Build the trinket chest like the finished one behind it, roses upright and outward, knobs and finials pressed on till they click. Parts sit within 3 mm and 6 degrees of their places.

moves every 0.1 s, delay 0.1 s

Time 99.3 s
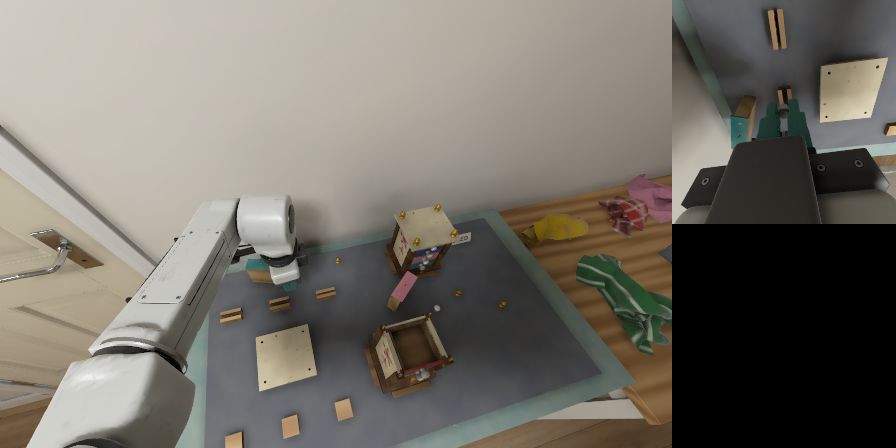C553 R472637313500600499539499408013e467554235

R472501523500462501500
R470501524500457501500e508503524
R472502523501456501500e508501525
R475502520501459500500e508501524
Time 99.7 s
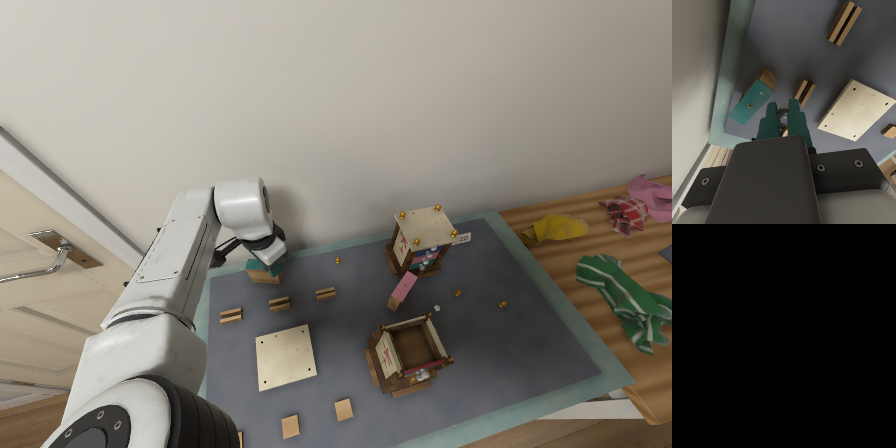C553 R461638322500600499580499440013e469556242

R479503517500463500500
R485504512500470501500
R492504507500478501500
R497502502500489500500
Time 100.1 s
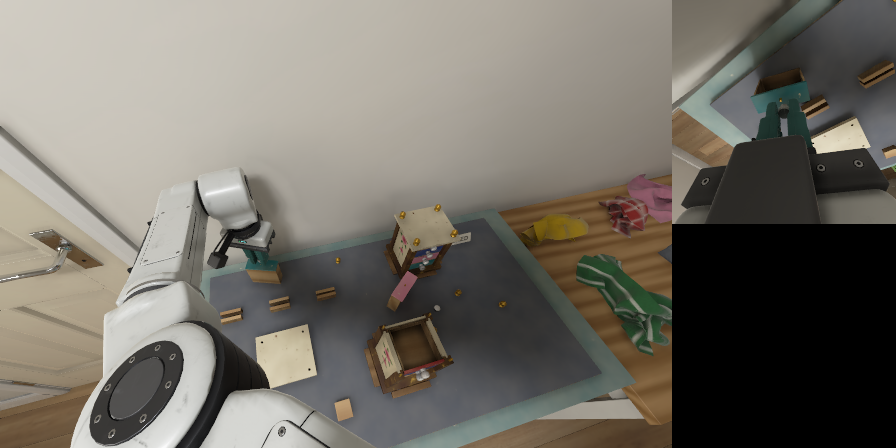C553 R453640329500600500599500490013e474557253

hold
R500499500501500500500
hold
R500500500
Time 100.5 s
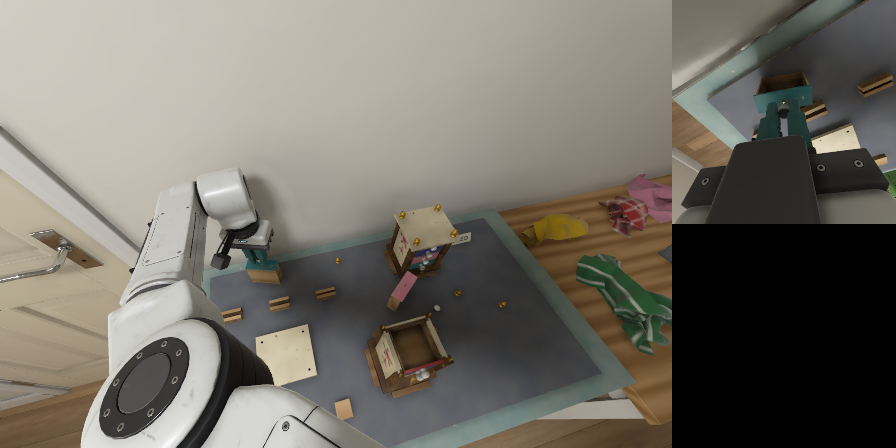C553 R453640329500600500600500493013e474557253

R500501500
R500506500
R500510500
R500511500500499501500
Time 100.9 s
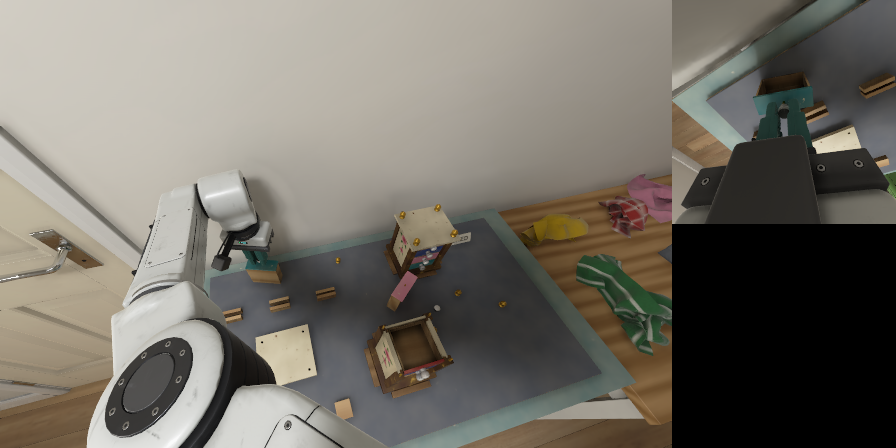C553 R453642329500600500600500492013e474558253

R500508500
R501505500500500500500
hold
hold
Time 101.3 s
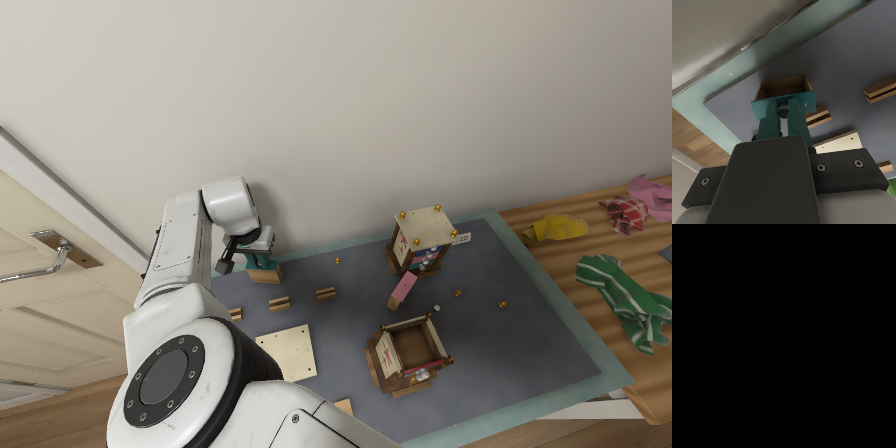C553 R453644329500600500600500493013e475560254

R500504500
R500507500
R501507500
R501507500
hold
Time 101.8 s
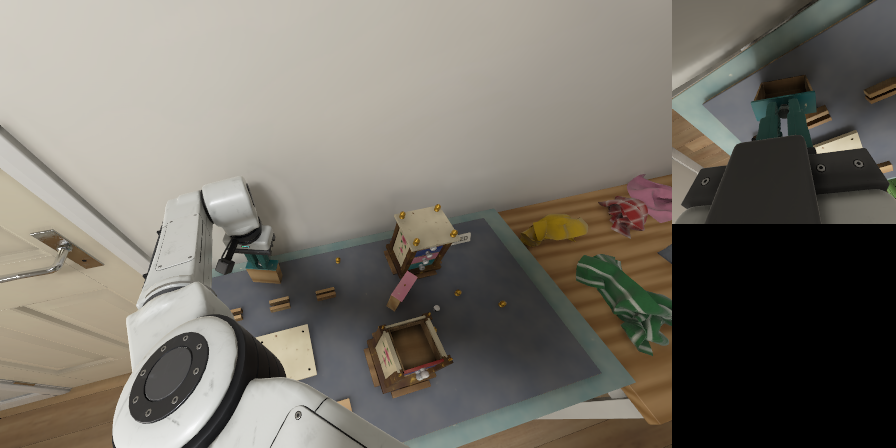C553 R453645329500600500600500493013e476560254

hold
R500501500
R500495500
R500489500
R500485500
R500490500
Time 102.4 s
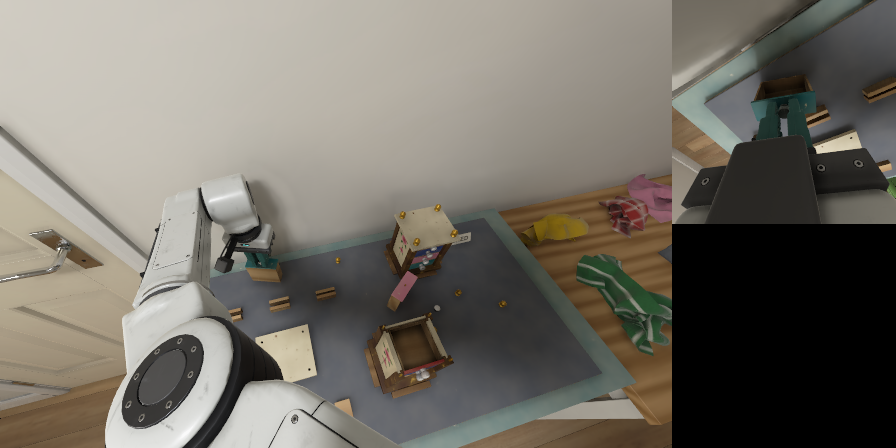C553 R453643329500600500600500493013e475559253

hold
hold
hold
hold
R504489487e490492483
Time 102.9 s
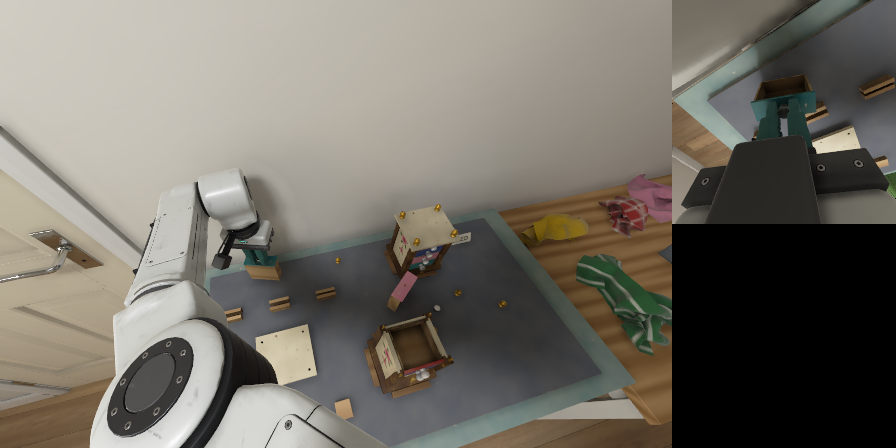C553 R453640329500600500600500493013e474558253

R508479472e481486464
R510478458
R512484451
R514489447
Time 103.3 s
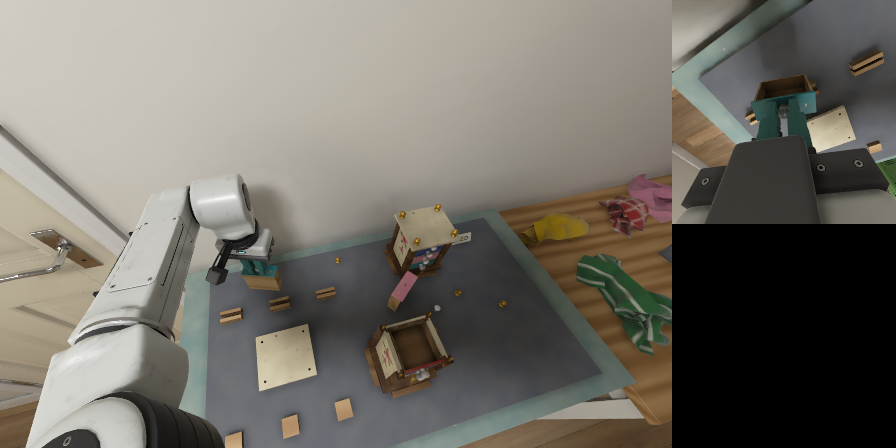C553 R457632314499600501600501493013e467553234

R514493447e492494448
R512495454
R509496464
R506499479
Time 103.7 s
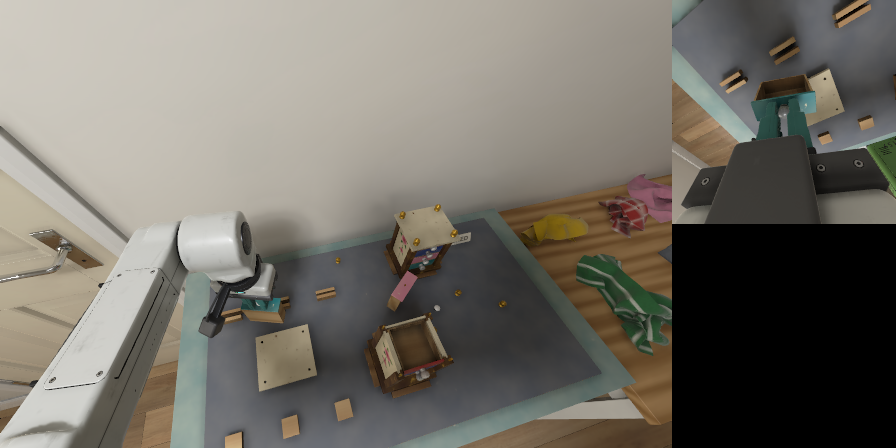C553 R461630296499600501600501493013e465552218

hold
R501500499
hold
R500499500
B496497500
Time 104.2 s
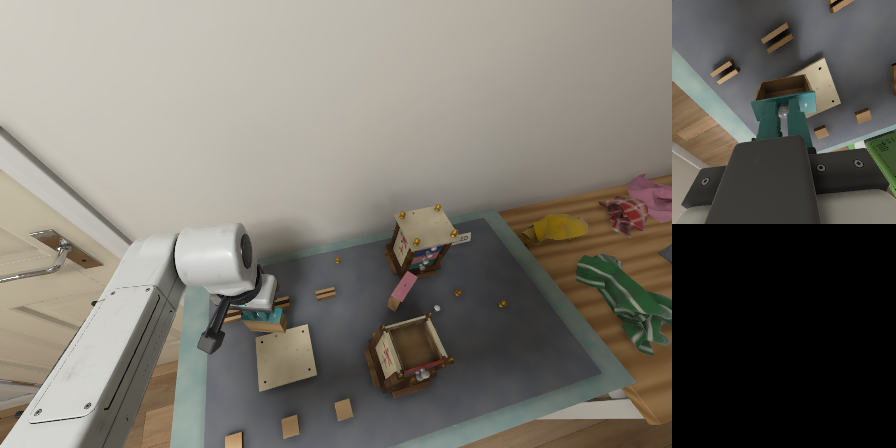C553 R462630293500600500600500493013e465552212

B489492500
B482487500
B475482499
B469478499
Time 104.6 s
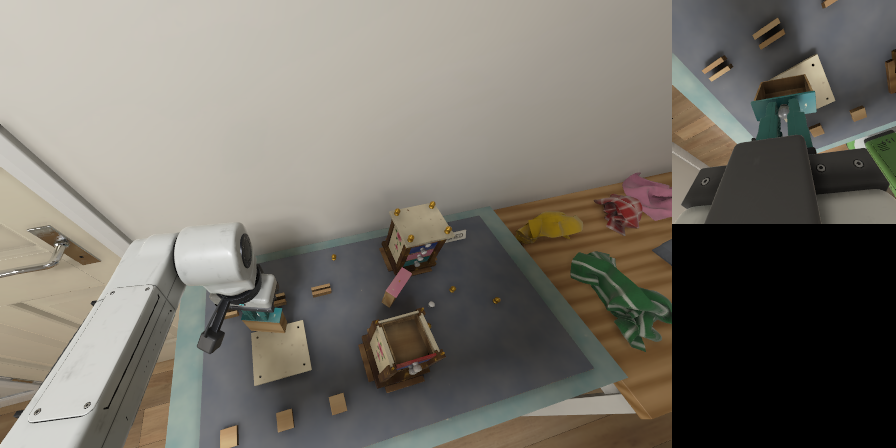C553 R462630293500600500600500493013e466552211

B463473499
B458470500
B455467500
B453465499
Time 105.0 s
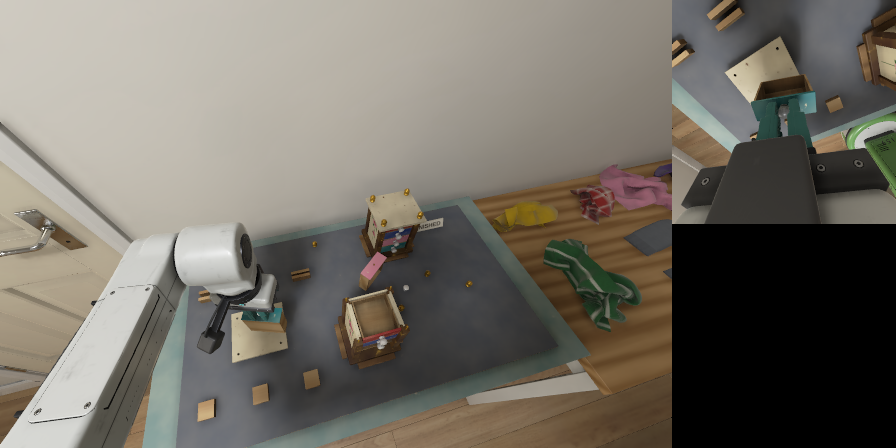C553 R462630293500600500600500493013e465552212

B451465499
B451465499
B452465499
B454467499
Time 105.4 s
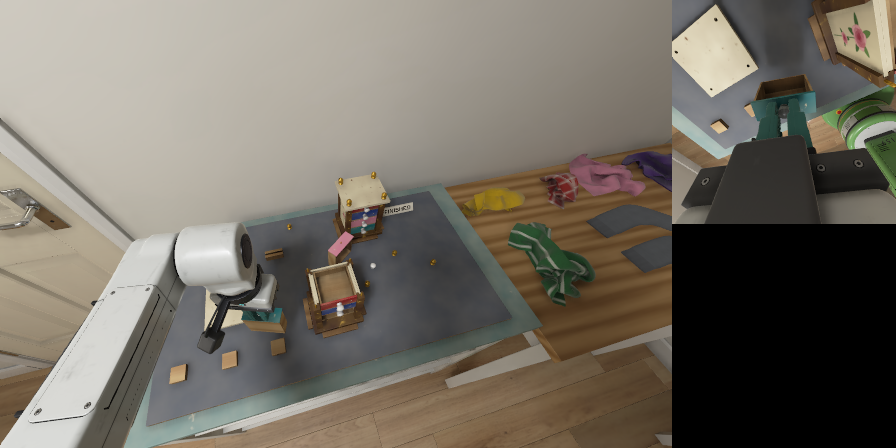C553 R462630293500600500600500493013e465552213

B458470499
B463473499
B468476500
B474481500
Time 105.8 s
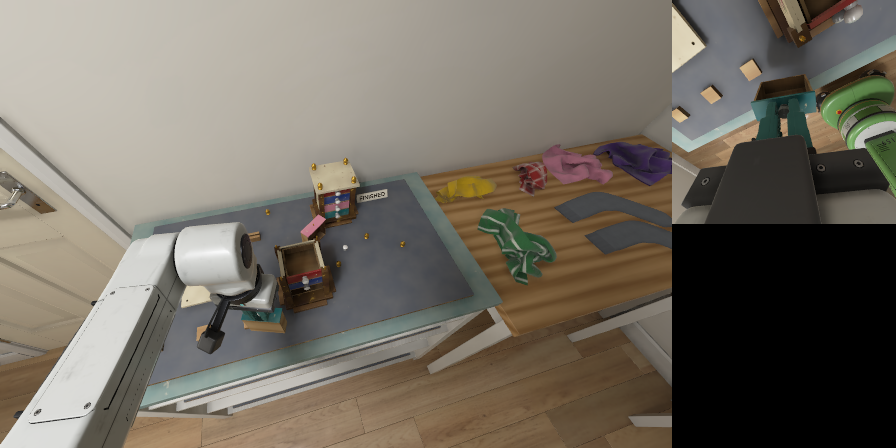C553 R462630293500600500600500493013e465552213

B481486500
B489492499
B496497500
hold
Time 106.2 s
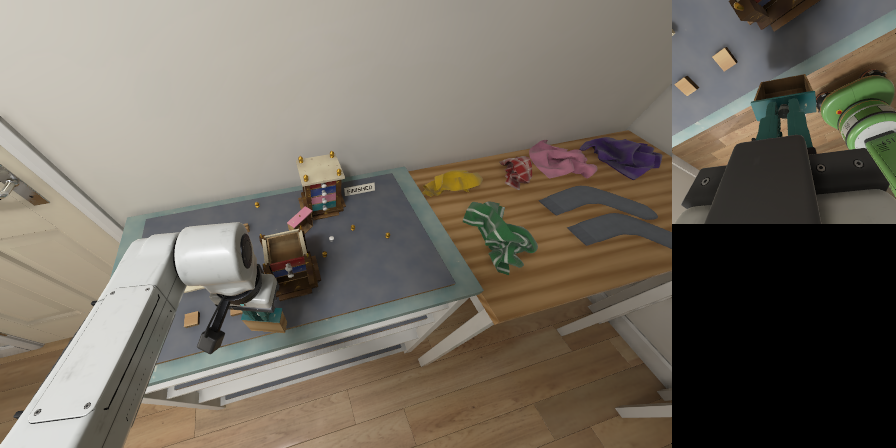C553 R462630293500600500600500493013e464552213

hold
hold
hold
R505508501506499502500
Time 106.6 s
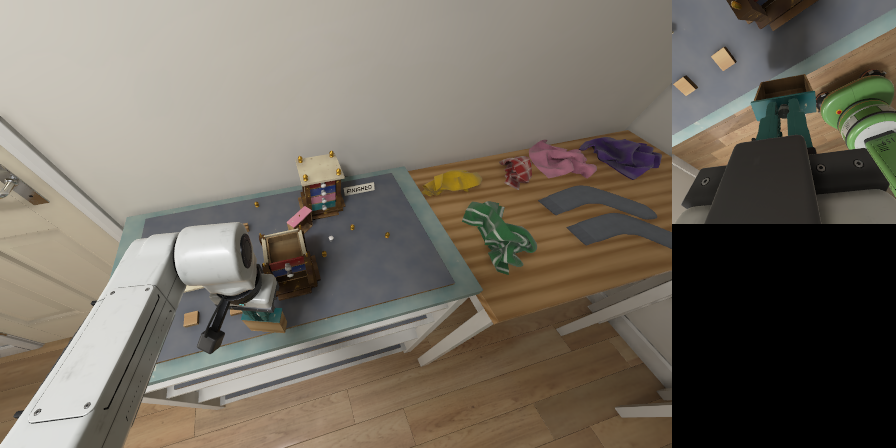C553 R462630293500600500600500493013e465552213

R510516502514497503500
R513520501526494505500
R513520501536493507500
R513518502541492507500e549552425
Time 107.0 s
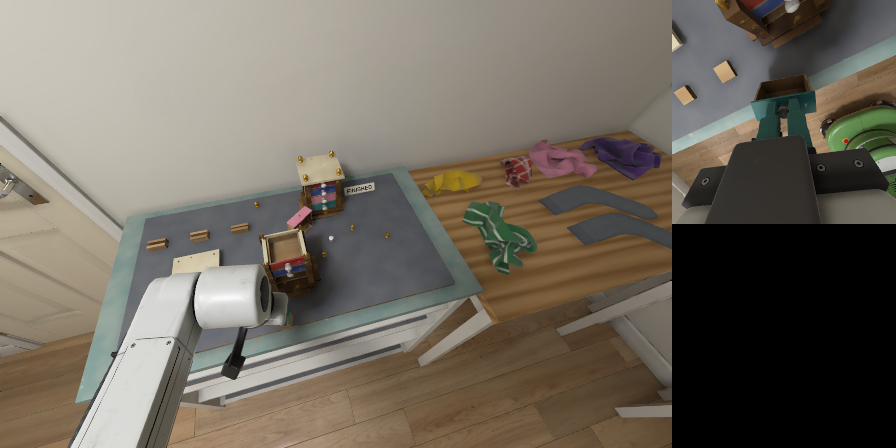C553 R466637294493596527600507500013e469560201

R513515503542492506500e560553433
R511512502538494505500e561546450
R509510501533496504500e547531468
R507510501529496503500e524512483
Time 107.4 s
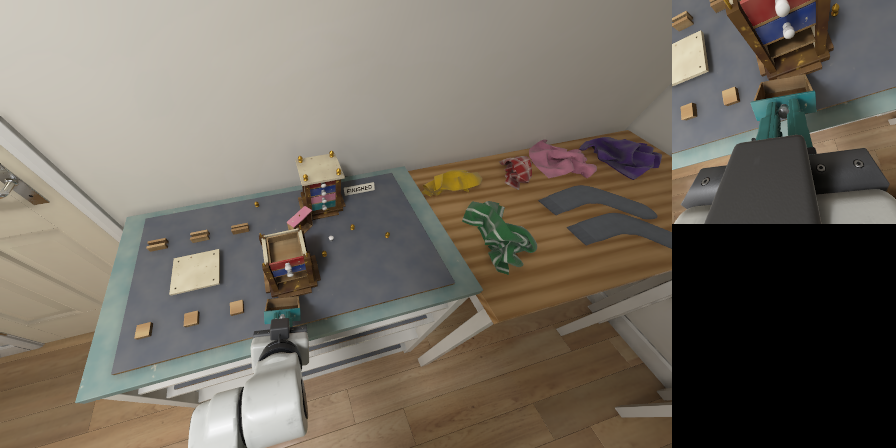C553 R471643295481565573598511515013e491581174

R506511500528496503500
R505511500528497502500e497501505
R505511500528498502500e505513511
R509513502527499502500e515526517
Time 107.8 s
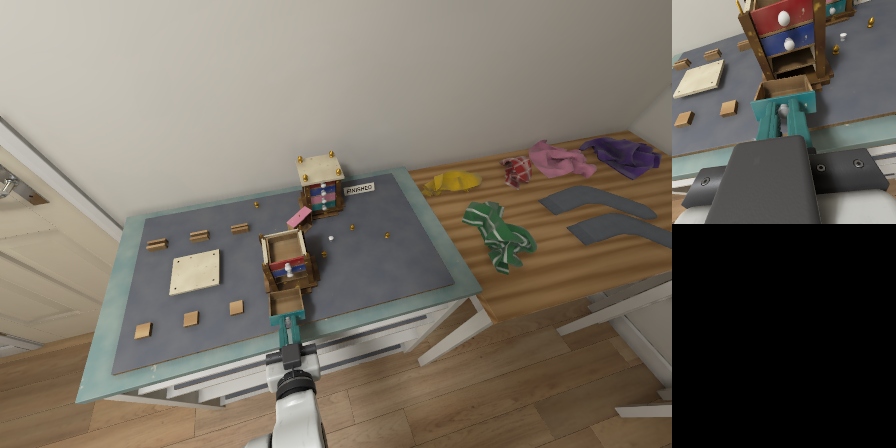C553 R474649295475525594597505524013e498586173

R511517502526499502500e519533525
R510518505519500501500e516529526
R508516508e510519521
R503510507
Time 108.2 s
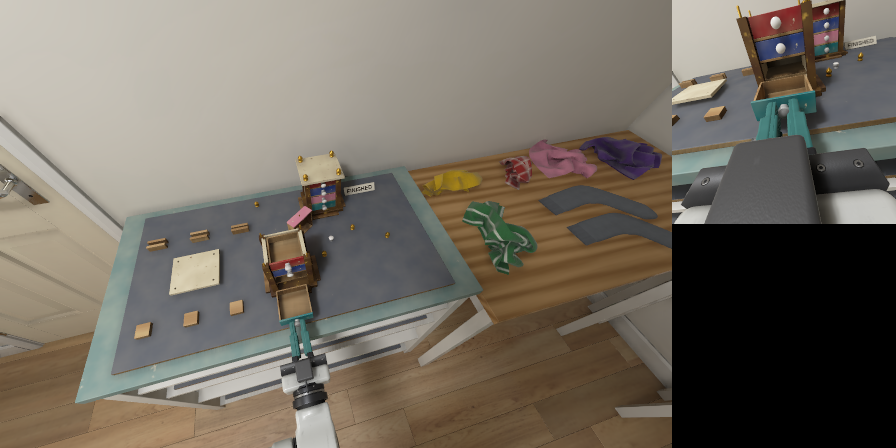C553 R478656296475500597597500525013e503596181

hold
hold
hold
hold
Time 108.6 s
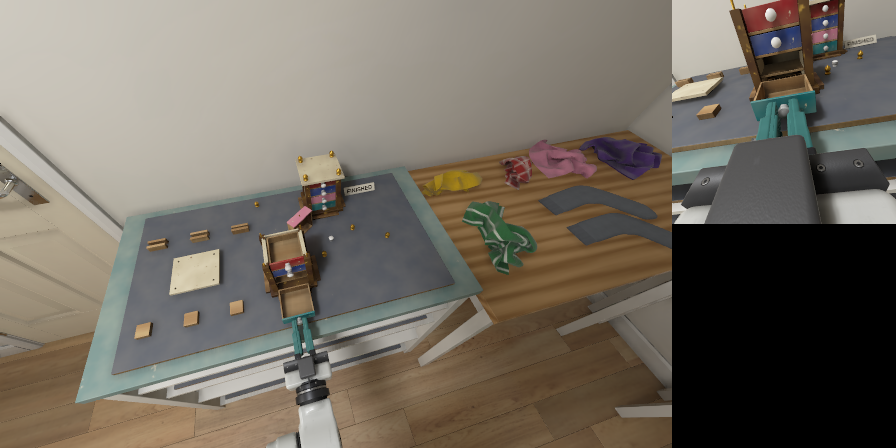C553 R478658298475500597597500525013e504598184

hold
R500500504501500500500
R499500508
R498501511
R498503511500499499500
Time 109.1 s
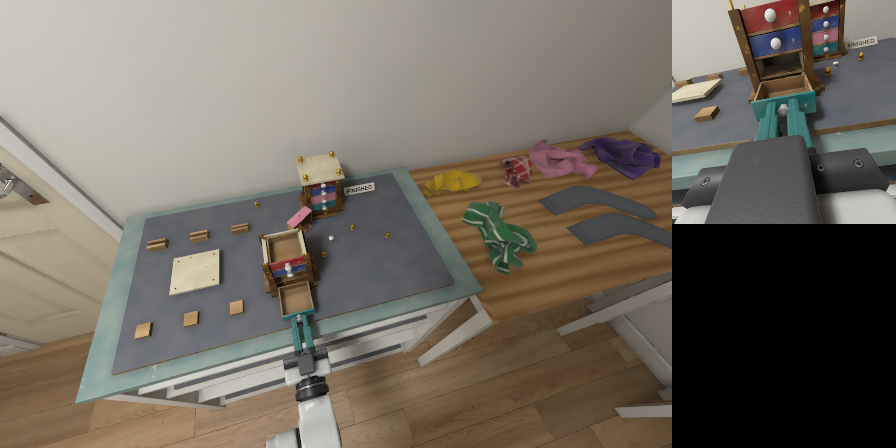C553 R478658301475499597597500525013e504599186

R497504512
R497504511
hold
R500501502
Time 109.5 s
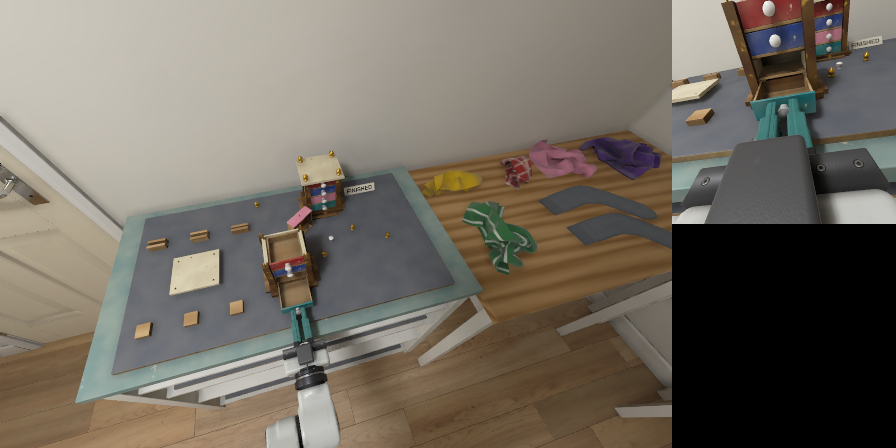C553 R477659305474498596596499526013e504601191

hold
hold
R498499507
R496499512499500500511
R497499509
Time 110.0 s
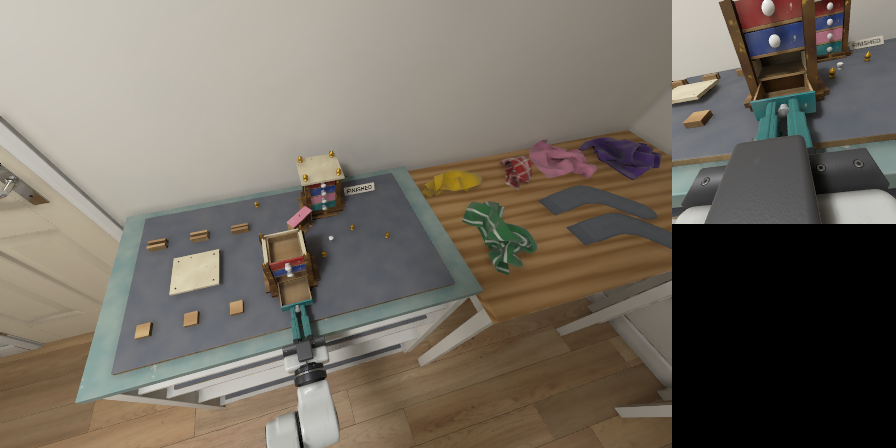C553 R476659307474499596596499526013e504601191

R499499503500500500500
hold
R501499499
R502499492498500500500
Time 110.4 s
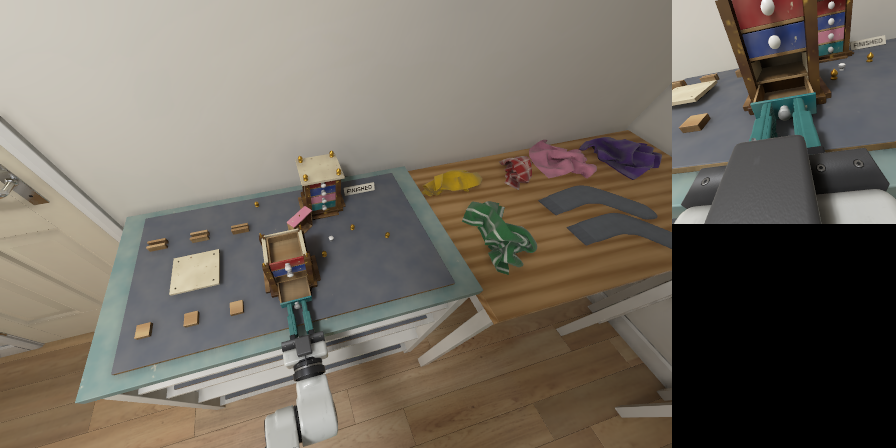C553 R475659308474499596596499526024e503601193

R503499485494500499500
R502499489484500496500
R501498496475500493500
R501498499471500492500
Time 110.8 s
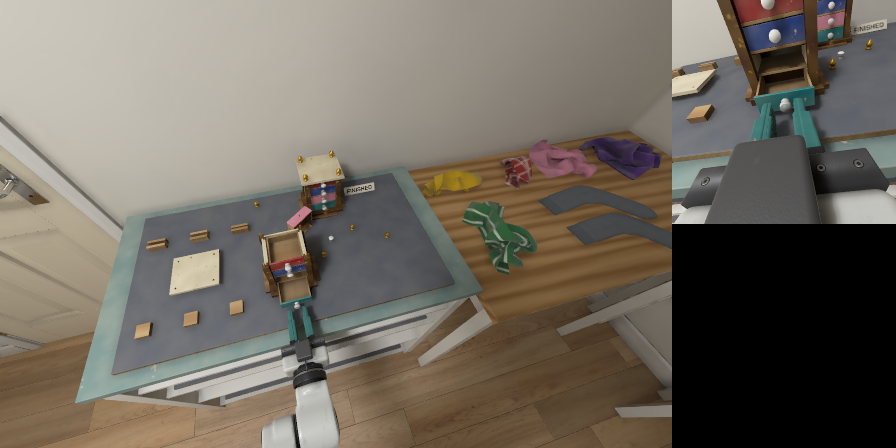C553 R476658304474516595596500527024e502598186

R502498498472500492500
R502498498476501493500
R501499497482501495476
R500500498489500497500
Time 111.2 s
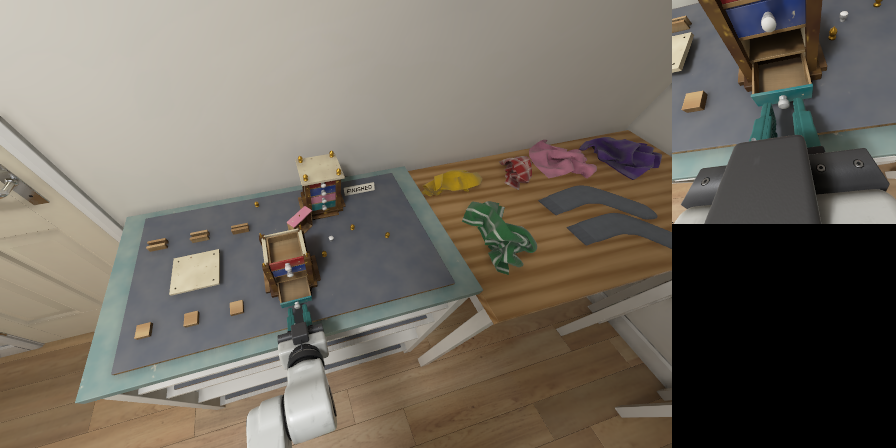C553 R477657304478552583596500526024e501594180

hold
hold
hold
hold
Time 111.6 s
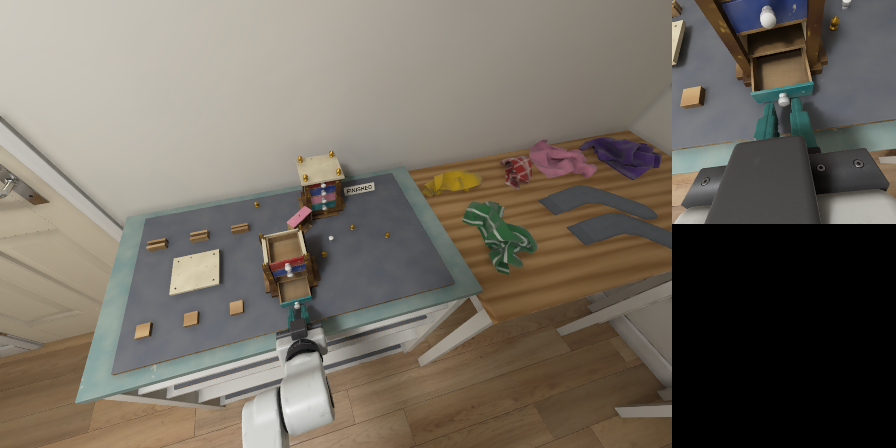C553 R477657303479558579596500527010e501594180

hold
hold
R500500502
R498500511
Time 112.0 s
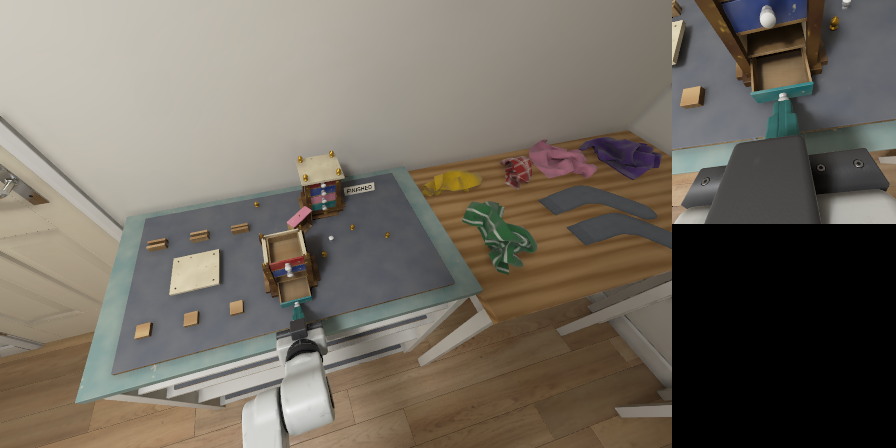C553 R477658303479557579596500527000e501594180

R495499522e499508519
R493499528e497509525
R492500528e495507526
R493501523
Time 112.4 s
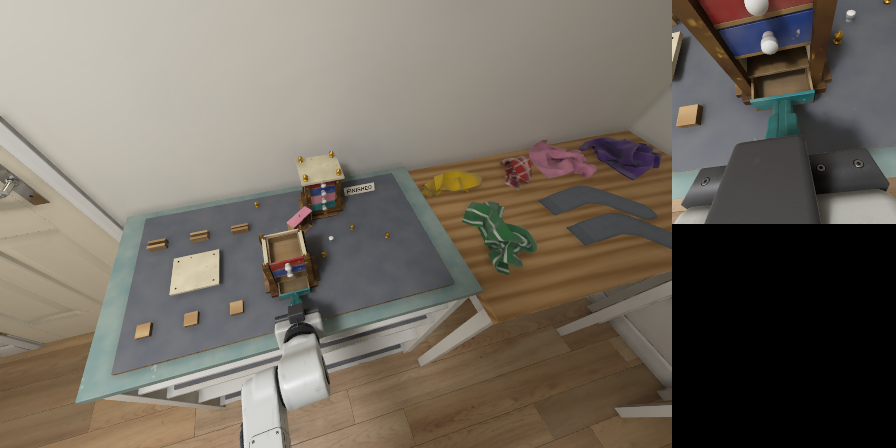C553 R474657313479557579596499526000e500597187

R496501517
R498500508
R499500502
hold
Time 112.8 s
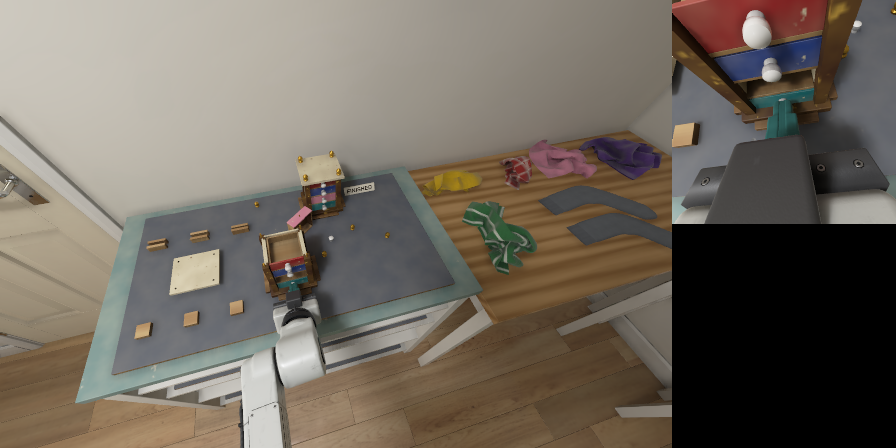C553 R473658318479558579596500526000e499598194

R500499500
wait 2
R503500488
R507499476500500500526
R512498473
R520497479
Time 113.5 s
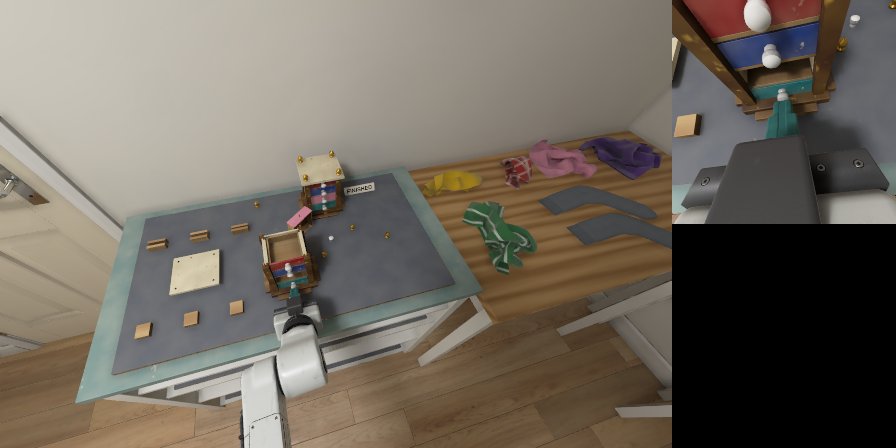C553 R474657313478557579596500527000e500597189

R534495495
R545491513498498497500
R544491533492490491500e545537534
R533492543488483486500e533534557
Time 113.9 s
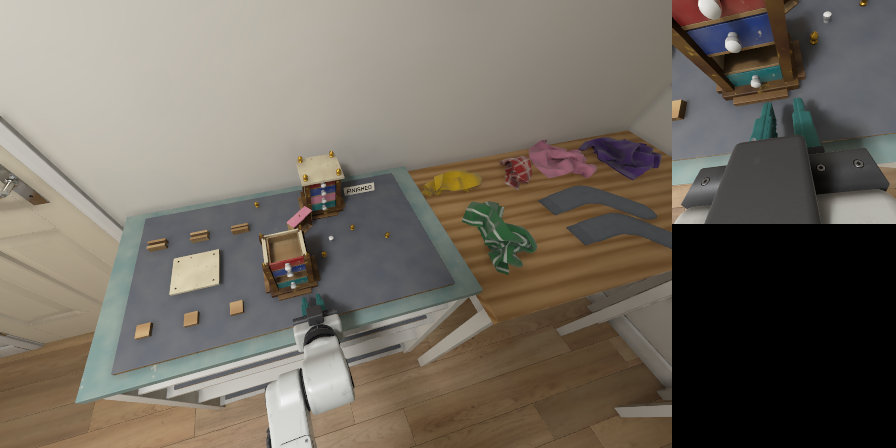C553 R487655311479559578596498528026e513604184

R519496535489483488500e520522553
R509499521492488492500e513512537
R504499514495491495500e511507528
R504499514496492495500e511507526
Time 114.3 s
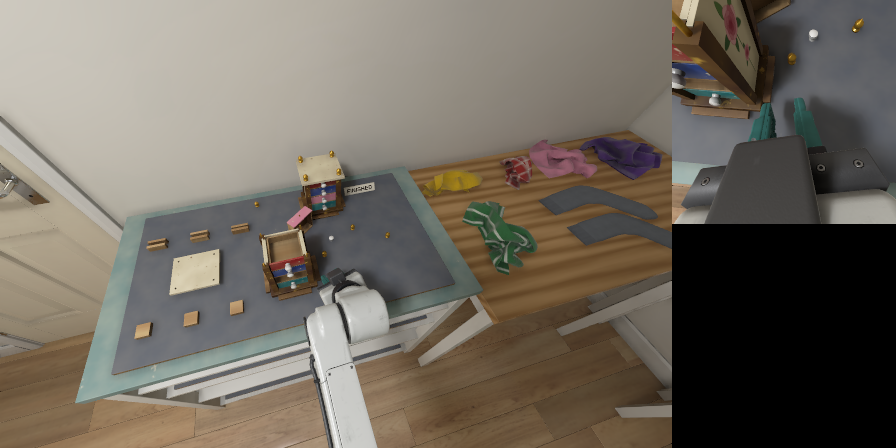C553 R497653325474573564587489548026e523614204

R503499515496493496500e514507528
R503500514495493496500e520507530
R504500513495492495500e515504528
R505501513495492495500e500499525
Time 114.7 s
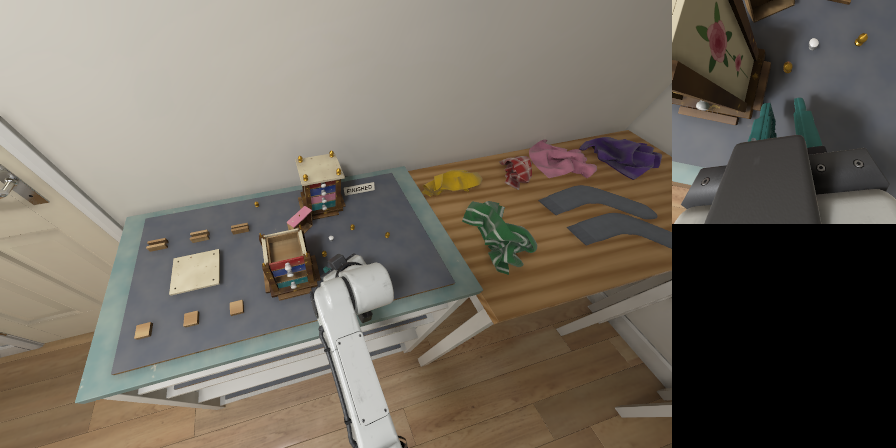C553 R498653331473578556580487558026e530617216

R502501514495491496500
R500500517495490496500
R500500519495489496500
R501500519495489496500e470482532
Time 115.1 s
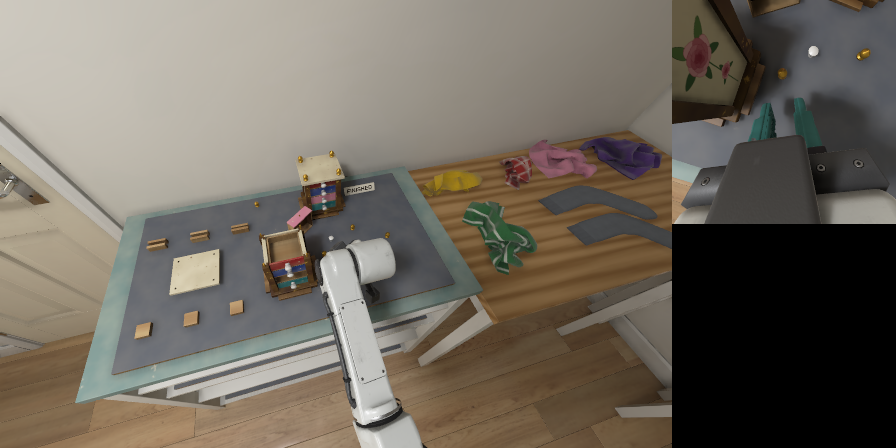C553 R499654337471584545570486570026e524615227

R501500518495489496500e471480533
R500500518494489496500e474478535
R499503523492486495500e476471546
R496505530491481495500e482462561
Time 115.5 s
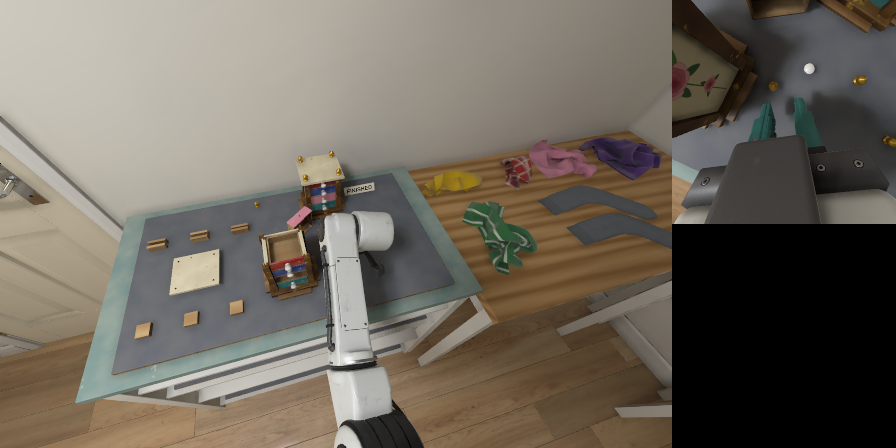C553 R499654345470589533557489582026e512606242

R494505534490478495500e498462567
R496505529492482496500
R499507519494488498500
R498505509497494499500
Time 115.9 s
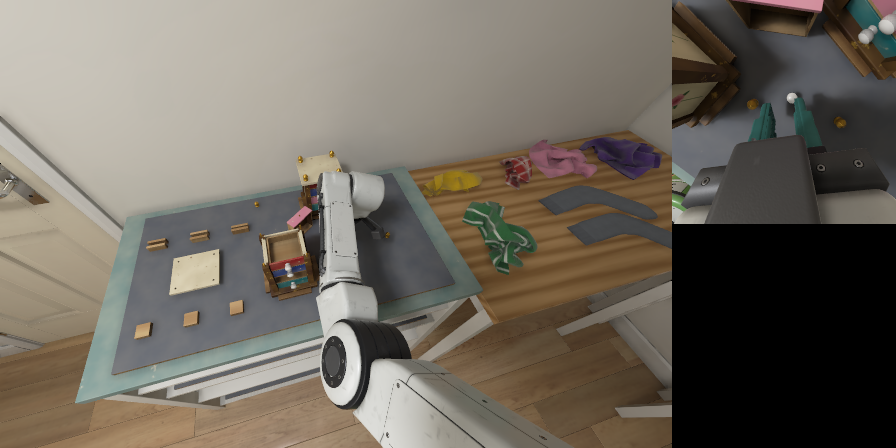C553 R497656358470595512531498595026e510591268

hold
hold
hold
R500508500
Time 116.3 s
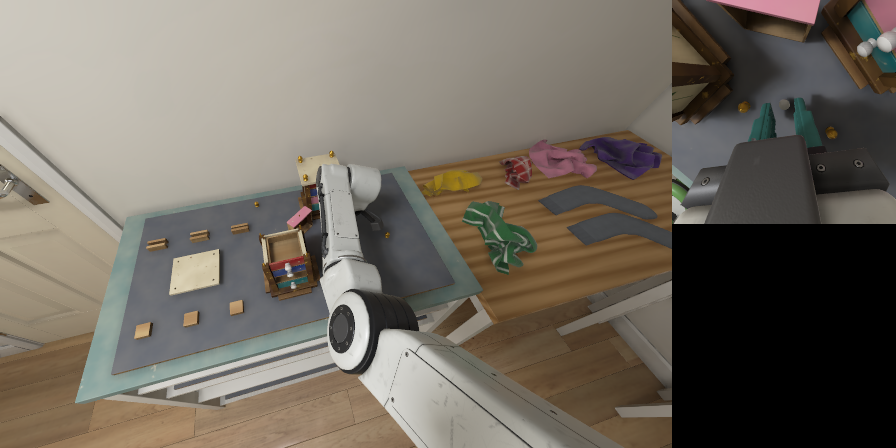C553 R497658360470595508526500597026e511588273

R499515500
R499515499
R499510499500500500474
R500505499
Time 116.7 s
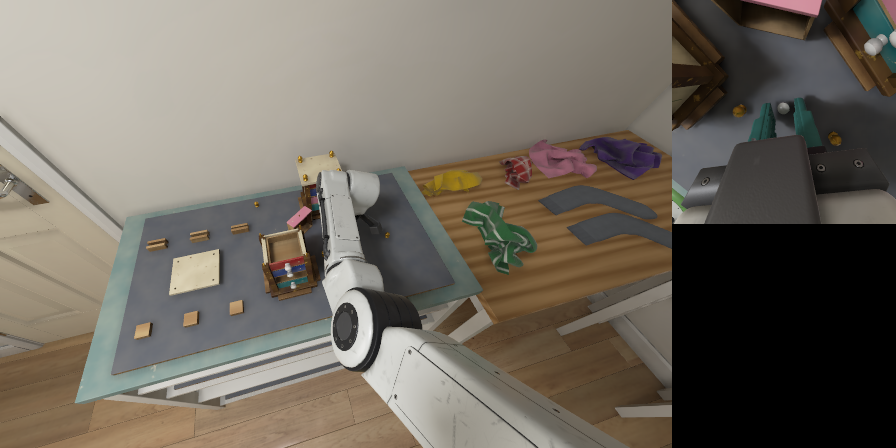C553 R496663360470595508526500597026e513588274

hold
hold
hold
hold
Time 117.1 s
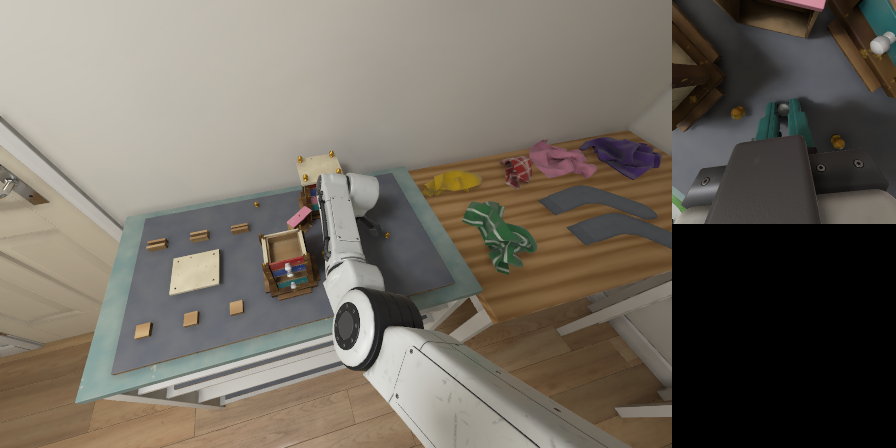C553 R496664360470595508526500597014e513588274

hold
hold
R500491500
R499481501
R494474503
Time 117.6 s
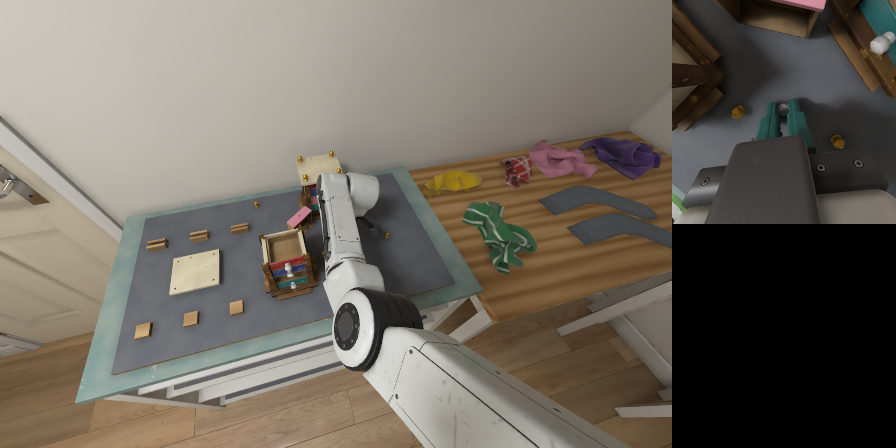C553 R496662360470595508526500597013e513588274

R488470504500501500500
R477464507500506500500
R468461510500513500500
R464465512500519500500
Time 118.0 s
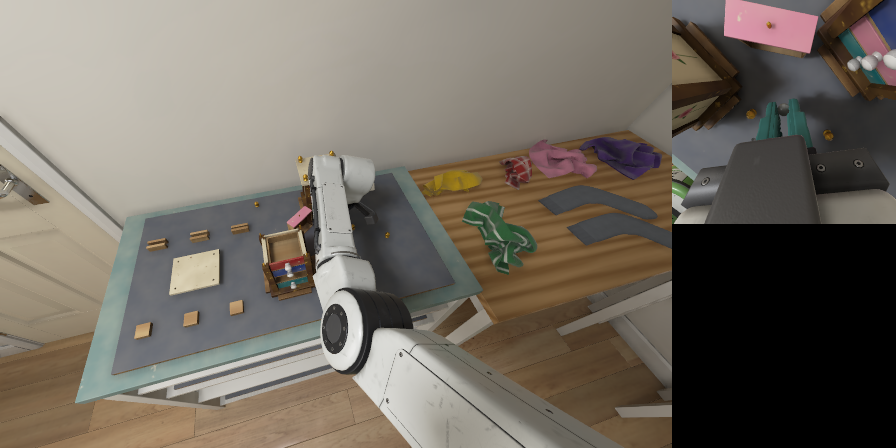C553 R491650362471595509529500596013e508585273

R464473512500522500500
R471485510501519500500e484483501
R480496506501514500500
R490501503500508501500
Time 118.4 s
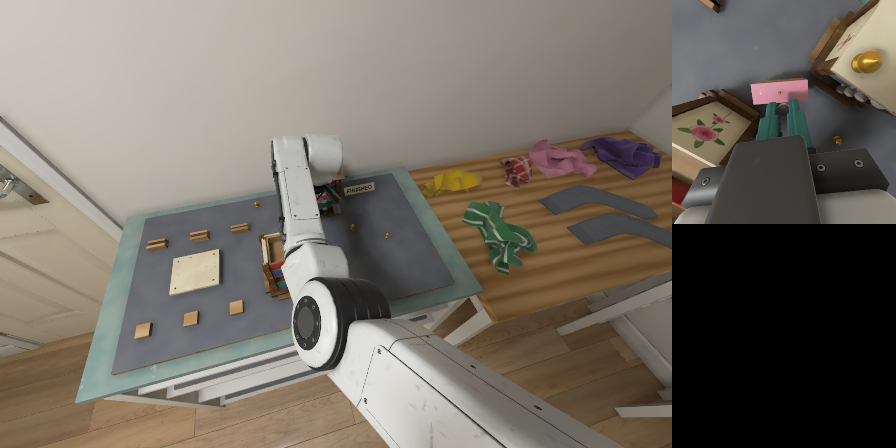C553 R476638367475595517555500584013e500577274

hold
hold
hold
R499506500
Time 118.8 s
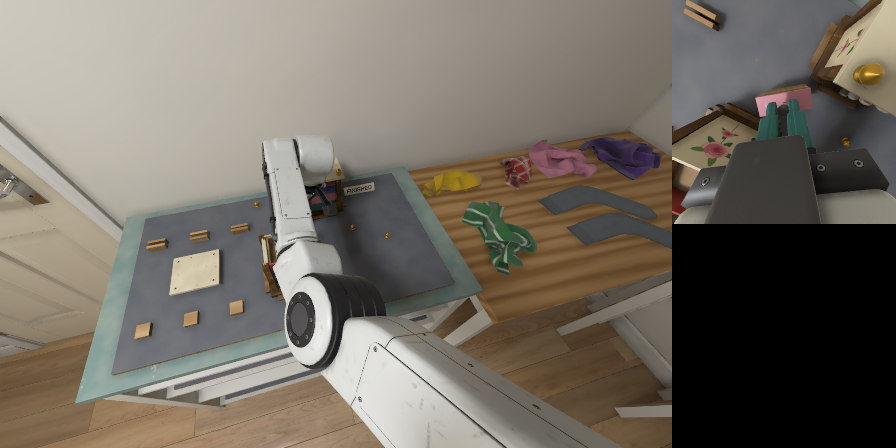C553 R474639368475595519561500579013e499576274

R499511500
R500511500
R500508500
R500504500
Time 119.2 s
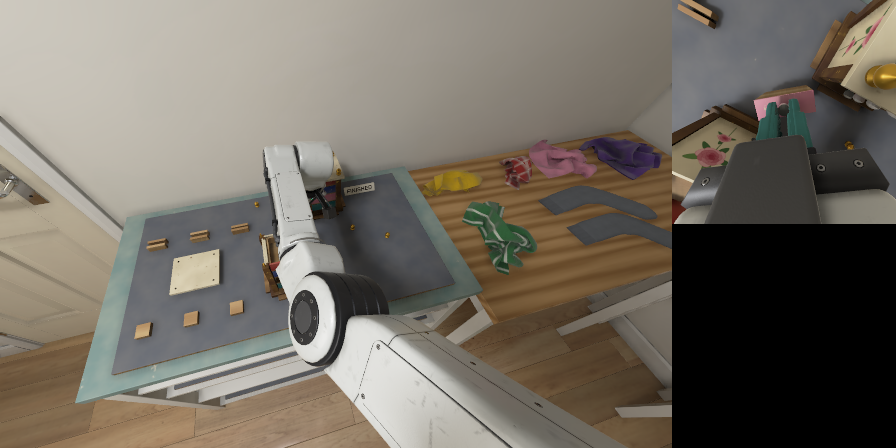C553 R473643368475595519561500579013e501576275

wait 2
R500500500
hold
R500502500
R500505500
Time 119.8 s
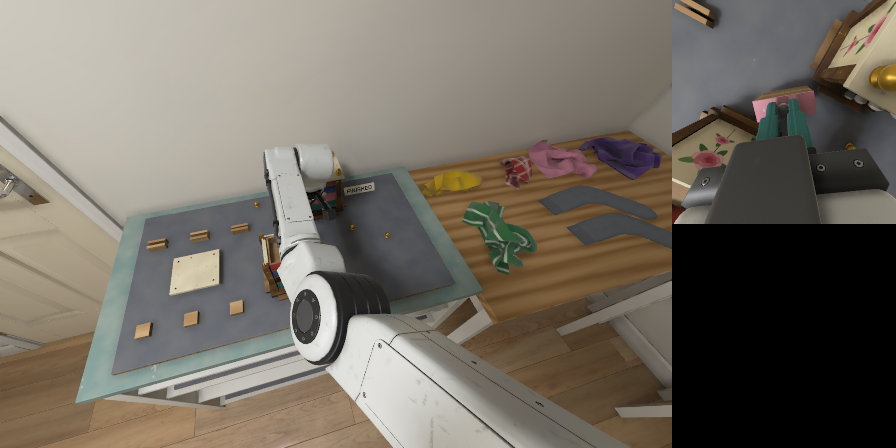C553 R473644368475595519561500579013e501576275

R500507500
hold
hold
R500496499
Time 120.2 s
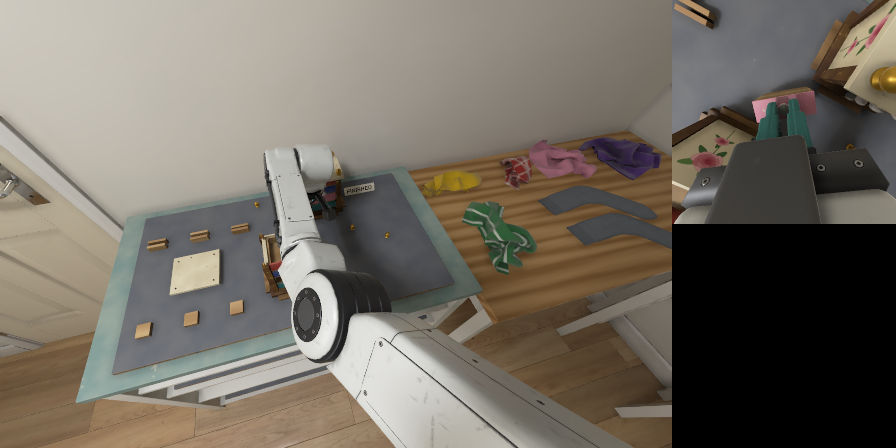C553 R473644368475595519561500579013e501576276

R500485499500501500500
R500472498501503501500
R500464496501506502500
R499455492500510503500
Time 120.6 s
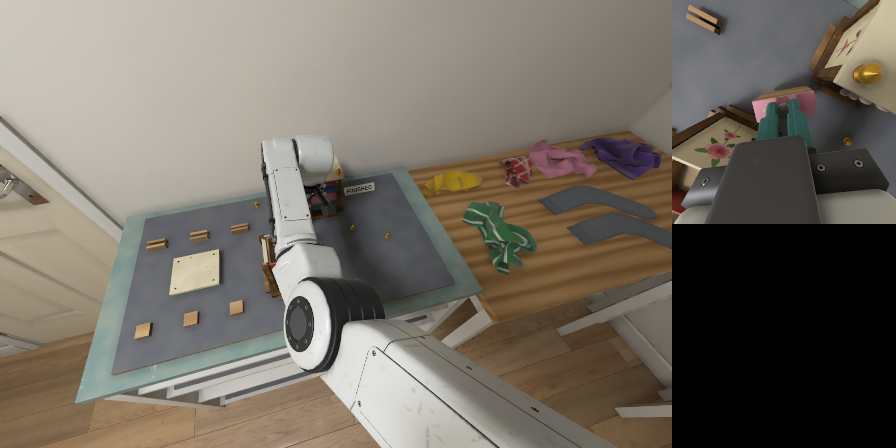C553 R473636367474594520563500577013e499577273

R499445489499515504500
R499440485500519505500e476491480
R500440481500523507500e474489477
R501441476499528509500e474489473
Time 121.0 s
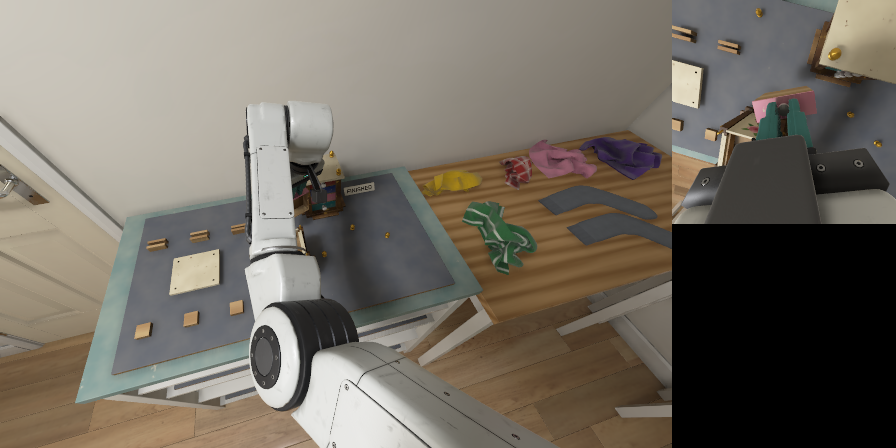C553 R473610361473592528582506557013e489574263

R503444471499532512500e474490469
R504451464499537515500e474493460
R505460457499541518500e476496452
R506472453499542521500e479499444
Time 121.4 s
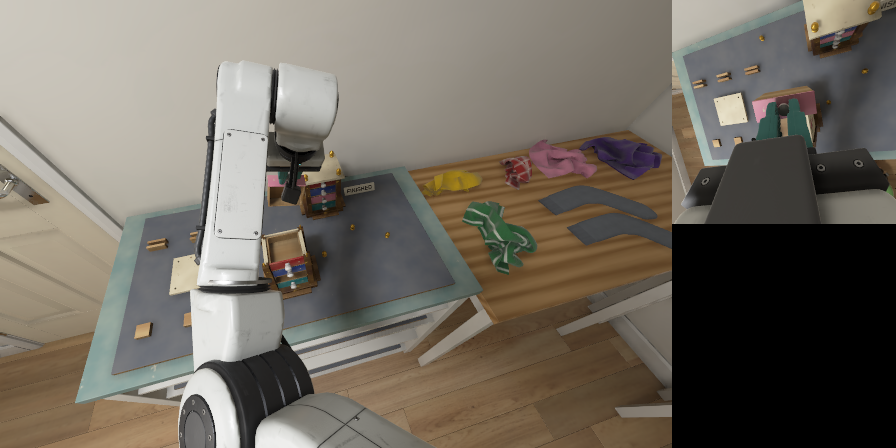C553 R475589346472586542596527508013e478571246

R507484451498542524500e484502438
R509497450498541526500e490505432
R509506449498540527500e497507425
R509516448498538528500e504507419
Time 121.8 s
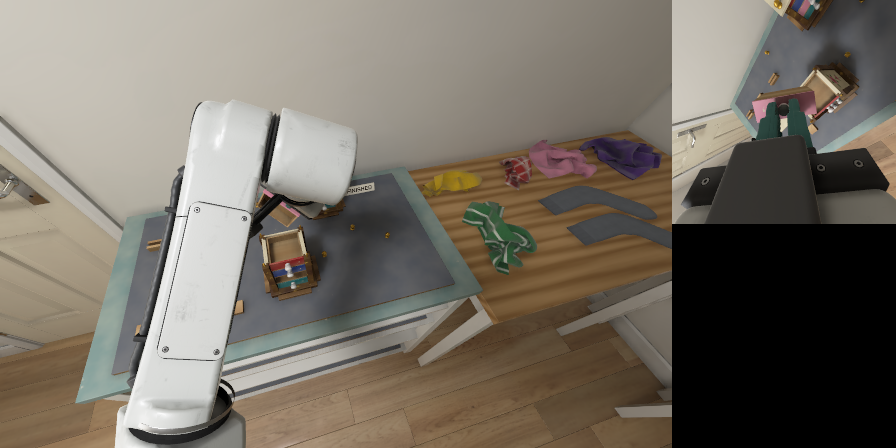C553 R478586328471578555574555461013e474572226

R510523448499537530500e513504414
R510530450499535531500e519498413
R509534452498532531500
R508539455498529531500
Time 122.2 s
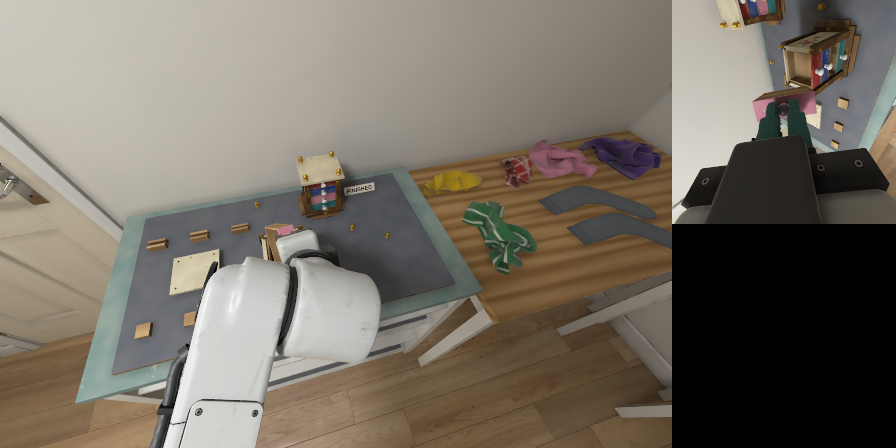C553 R482599304471565571507575434013e481572182

R507542458499528532500
R507546462499526532500
R506550466499525533500
R503553472499523535500
